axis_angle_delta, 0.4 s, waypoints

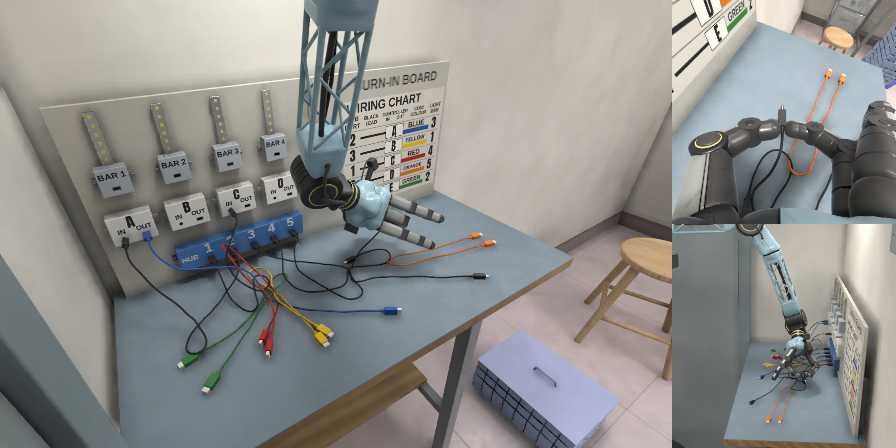R 796 79 83, 31 -72 -63, -86 -49 14, 3, tips 0 -16 158, 30 113 167, 0 10 160, -30 112 167. Camera 147 392 505, 83 -22 -51, -27 -96 -3

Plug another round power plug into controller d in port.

position: -2.2 4.5 7.2; rotation: -0.03 0.03 1.00 18.4; gripper: 0.0; thumb: 0.0 0.8 -0.4; index: 0.0 0.0 0.0; middle: 0.0 -1.3 -0.7; ring: 0.0 -0.4 0.3
